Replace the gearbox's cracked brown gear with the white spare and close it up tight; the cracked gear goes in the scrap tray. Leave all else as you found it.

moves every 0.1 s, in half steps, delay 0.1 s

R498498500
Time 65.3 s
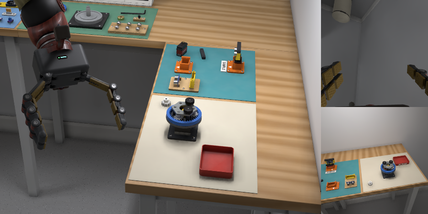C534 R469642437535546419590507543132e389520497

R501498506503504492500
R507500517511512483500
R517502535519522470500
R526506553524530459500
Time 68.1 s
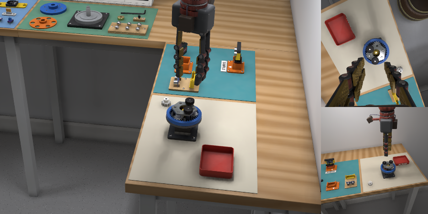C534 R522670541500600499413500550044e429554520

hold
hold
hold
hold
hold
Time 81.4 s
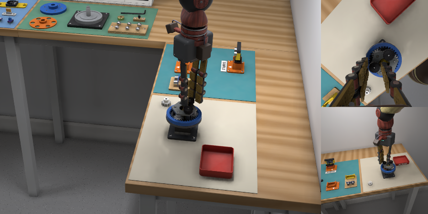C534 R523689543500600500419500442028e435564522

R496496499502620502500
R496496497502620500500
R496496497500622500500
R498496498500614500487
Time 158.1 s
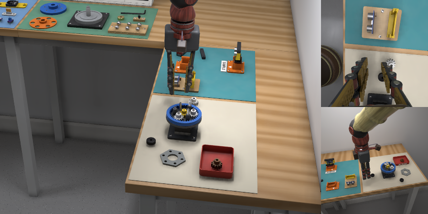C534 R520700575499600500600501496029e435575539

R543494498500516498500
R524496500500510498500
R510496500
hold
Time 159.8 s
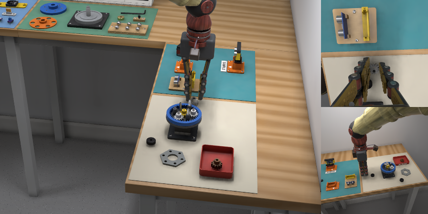C534 R529706575500600500599500486020e441588539

hold
hold
R496496499500502500489
R496498499
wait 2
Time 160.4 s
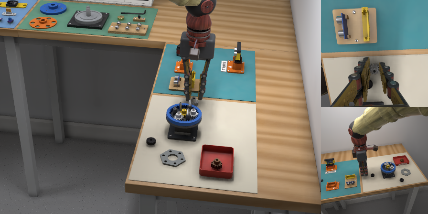C534 R529706575500600500599500485020e441589539

hold
hold
hold
R496496497
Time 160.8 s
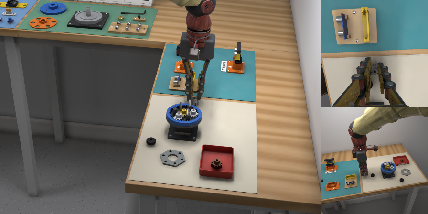C534 R529706575500600500599500485012e441589539

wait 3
R496482497
R496464497
R498436498500498500500
R497418495500496500500
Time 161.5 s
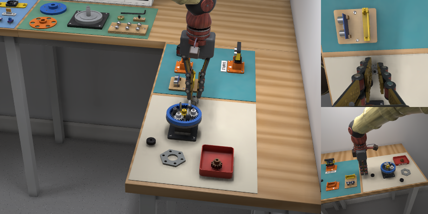C534 R529704575500600500599500485012e440587539

R494402489500494500500
R488402476500492500500
R477424450500490500500
R467452424500490500500
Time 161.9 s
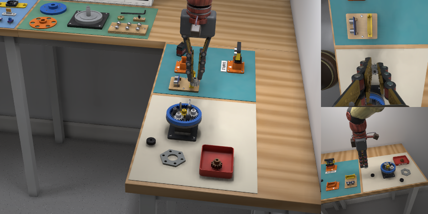C534 R528686573501600500599499489012e437574537

R460478405500490502500
R458490403500492502500
R462506415500492502500
R470514435
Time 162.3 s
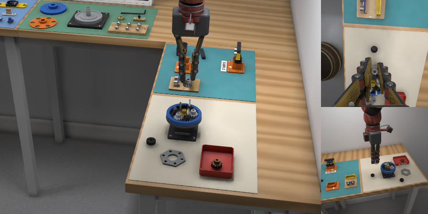C534 R521681557501600500600500496012e432561528

R482518461500496500500
R491518480
R495510493
R495504495498500502500
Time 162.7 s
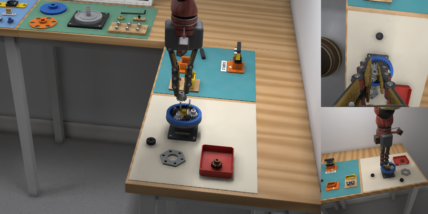C534 R518684547501600501600499499012e430559523

hold
hold
hold
R498500500500498500500
R498506500
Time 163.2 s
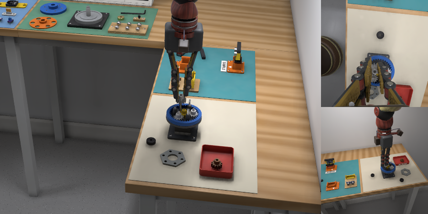C534 R517685547500600500600500499012e431559523

R496510499
R496510497
R496512497500498498500
R498514498
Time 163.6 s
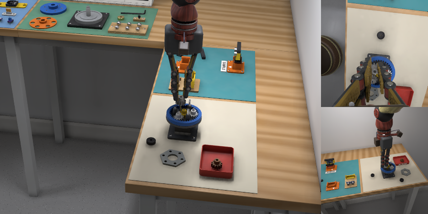C534 R517687547500600500600500500012e431561524

R498512500
R498510498
R498508498
R498508498
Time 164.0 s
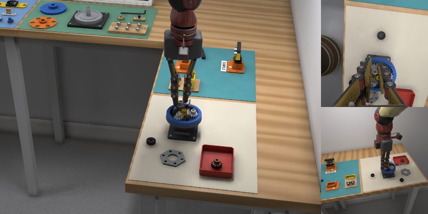C534 R517691547500600500600500501012e432562524

R498508498
R498508498
hold
hold
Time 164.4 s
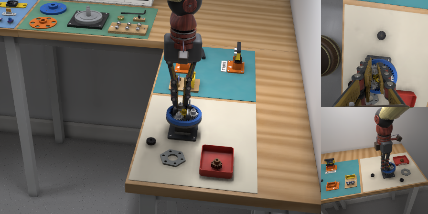C534 R517693547500600500600500501012e433564524

R498498498500500500505
hold
hold
hold
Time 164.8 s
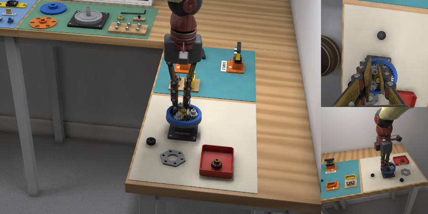C534 R517693547500600500600500501016e433564524

R496494499
R496484499
R496470497
R498458498
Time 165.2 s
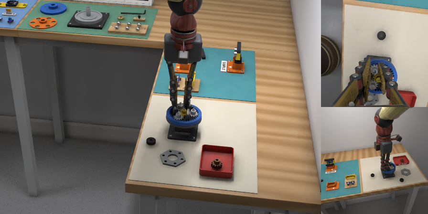C534 R517692547500600500600500501017e433563524

R497454495
R496454489
R493460477500498500540
R489472450502496500540
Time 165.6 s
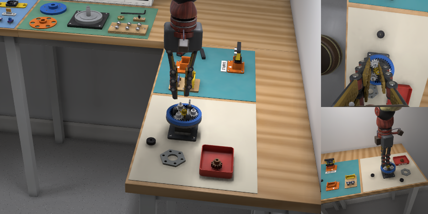C534 R517684546500600500600500501017e430558523

R486484421502492500540
R482492396500490500540
R481494388500488500540
R480506390500488500540
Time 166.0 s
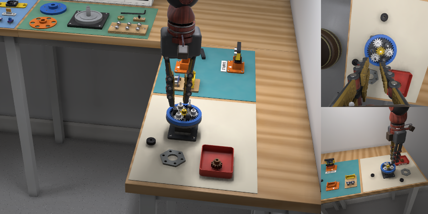C534 R515681530501600501600499507027e428553515

R483520402498488500540
R487544427498488502533
R491568456498488502500
R493578479498490500500
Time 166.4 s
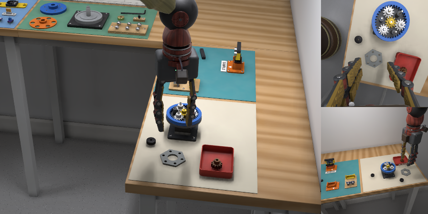C534 R512688512500600501599500515062e427553506

R497568491498494498500
R496546497500496498500
R496528499
R496510497
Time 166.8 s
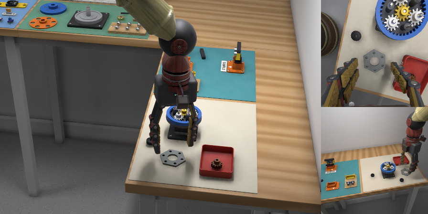C534 R512701511500600500598500520072e432561505

R498502498
hold
hold
hold
R498506500500498500495
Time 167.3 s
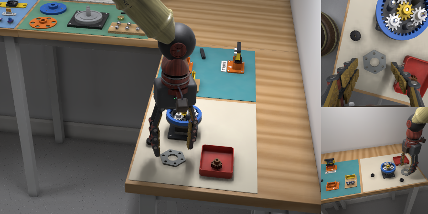C534 R512702511500600500598500520072e433562505

R498516500
R498524498
R498524498
R498518498
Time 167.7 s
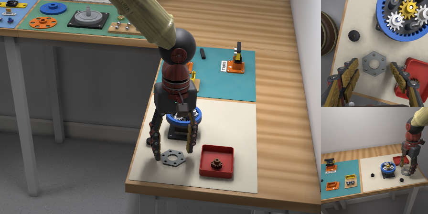C534 R512706511500600500598500521068e434564505

R496512499
R498504498
R498502498500500500483
R498500498
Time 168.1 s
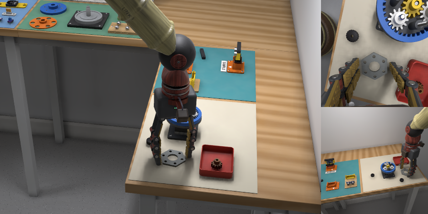C534 R512709511500600500598500521066e435567505

hold
hold
hold
R498498500500500500492
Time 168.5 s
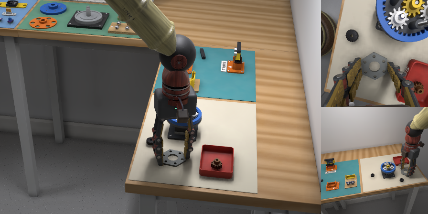C534 R512709511500600500598500521057e435567505

hold
Re498516502
hold
hold
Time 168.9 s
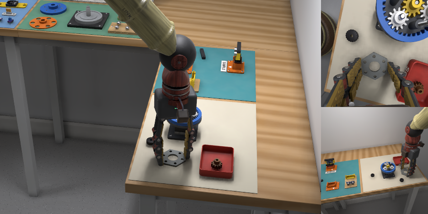C534 R512709511500600500598500521057e435567505

hold
R496484497
R496468497
R498442498500498498500
R496422499500496500500
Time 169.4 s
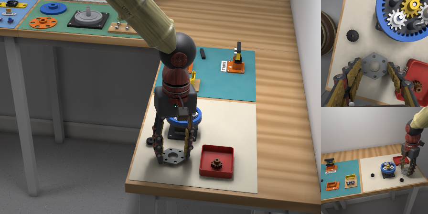C534 R512707511500600500598500521057e434566505

R499404506500494500500
R502404516500490500500
R512422540500488500500
R518448566500488502500
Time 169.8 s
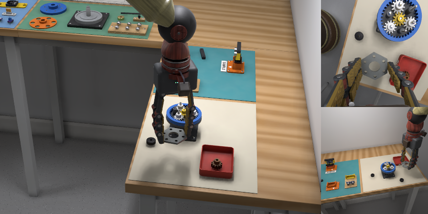C534 R512690512501600500597499525057e428555506

R523476587500488502500
R526490593500488500500
R520498582502490500500
R514498565502492498500
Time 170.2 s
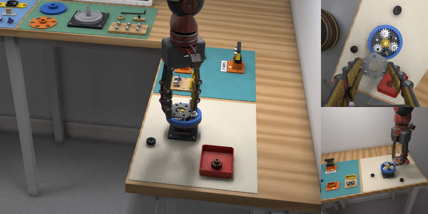C534 R517684528500600499594501533057e430556514

R508502542
R502504525
R500502510
R500498502500498500500
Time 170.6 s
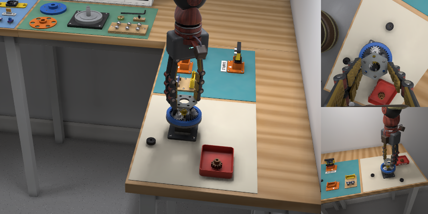C534 R519685538500600500593500536057e431559519

hold
hold
hold
hold
R498502500
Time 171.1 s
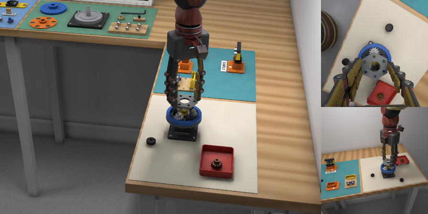C534 R520685539500600500593500537057e432560519

R498506500
R496508497
R496508497
R496510497
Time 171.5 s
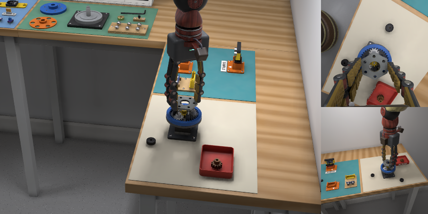C534 R520687539500600500593500537057e432560519

R498512498
R498510498
R498506498
R498504500
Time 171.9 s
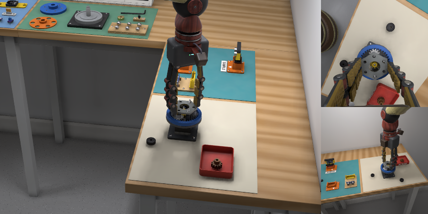C534 R520690539500600500593500537057e433562520

R498504500
hold
hold
R496500497500500500510
R496500497500500500509
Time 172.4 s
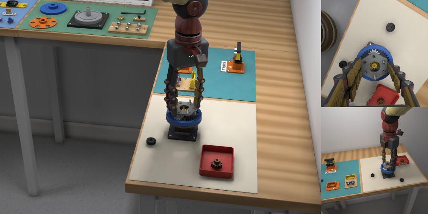C534 R520691539500600500593500537057e433563520

hold
hold
hold
hold
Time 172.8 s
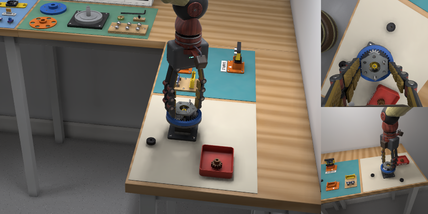C534 R519692539500600500593501537066e434563520

R498488498
R498478498
R498464500
R496456499
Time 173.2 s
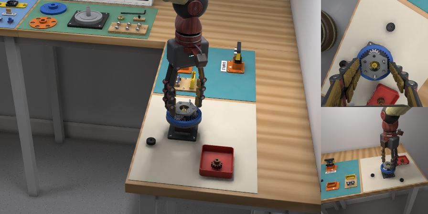C534 R520690539500600500593500537066e433562520

R489454494502500498470
R472464482
R450476468500500500500
R430486457
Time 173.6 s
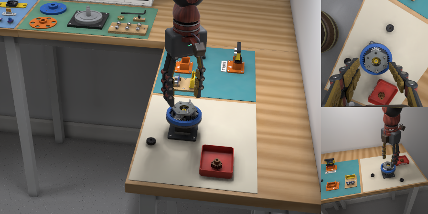C534 R518683538501600501593499537066e429556518

R420502451
R424516452
R439540462
R461562476
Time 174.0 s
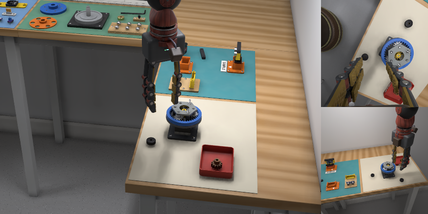C534 R503683529501600500593499537048e421548514

R479574489
R493566495
R496550497
R496530497
